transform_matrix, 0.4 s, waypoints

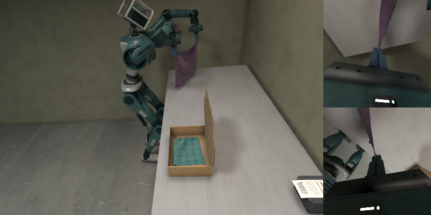R 325 -108 324, 12 -7 -99, 85 -52 14, 2. L 508 200 323, 12 -5 -99, -85 51 -13, 2. Base. Camera 388 -1544 828, -12 82 -56, 99 7 -11
right matrix: 0.520 0.846 0.119 0.325 0.854 -0.516 -0.066 -0.108 0.006 0.136 -0.991 0.324; gripper: 0.002
left matrix: -0.513 -0.850 0.121 0.508 -0.858 0.511 -0.047 0.200 -0.022 -0.128 -0.992 0.323; gripper: 0.002
base: 0.000 0.000 0.000

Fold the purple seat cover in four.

right matrix: 0.688 0.715 0.124 0.288 0.726 -0.681 -0.103 -0.071 0.011 0.161 -0.987 0.302; gripper: 0.000
left matrix: -0.683 -0.718 0.131 0.534 -0.730 0.677 -0.092 0.192 -0.023 -0.159 -0.987 0.299; gripper: 0.000
